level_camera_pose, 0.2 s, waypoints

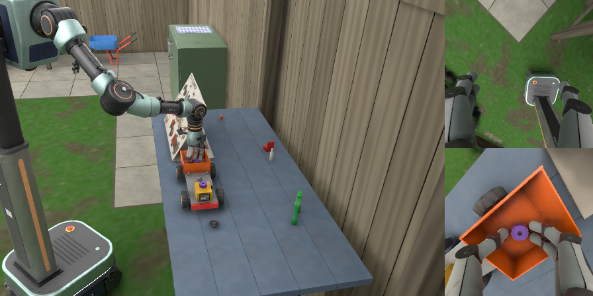R -80 895 1413, 0 100 0, 41 -1 91, 34, tips 0 -26 146, 12 25 146, -12 25 147. L -726 788 2086, 0 100 0, 79 0 -61, 126, tips 0 75 145, 12 -74 147, -12 -74 147. Base. Camera 1778, 2 51 86, 100 -4 0
R480724603500600500541499591034t500500500i500500500m500500500 L318697772500600500579500439126t500500500i500500500m500500500 B500500500

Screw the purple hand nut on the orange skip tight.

R480724603500600500486500599034t500499499 L319697772500600500579500439126
